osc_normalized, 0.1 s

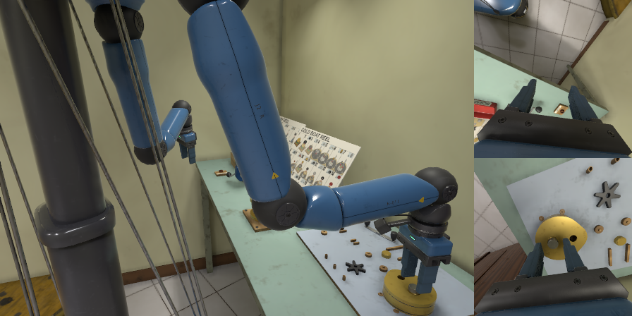R 453 -410 76, 0 0 -100, 54 84 0, 40. L 390 504 163, 11 10 -99, 2 99 10, 64. Base. Camera -166 -581 527, 58 76 -30, 79 -61 -3

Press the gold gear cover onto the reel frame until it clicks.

[0.001, 0.000, -0.031, 0.000, 0.000, 0.000, 0.37, 0.000, 0.000, 0.000, 0.000, 0.000, 0.000, -0.37, 0.000, 0.000, 0.000]
